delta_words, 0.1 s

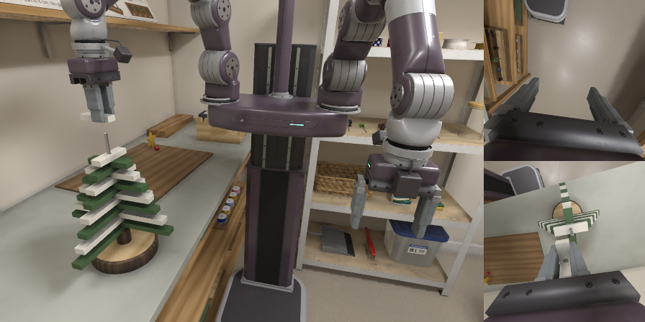R -311 161 625, 0 100 0, -26 0 -97, 23. L 262 291 412, 0 100 0, 98 0 -21, 94. Base. Camera 531, 1 39 92, 100 -2 0

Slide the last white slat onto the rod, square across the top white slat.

R right 2 down 1 near 3 close 23 L right 0 tipaway 0 B500500500
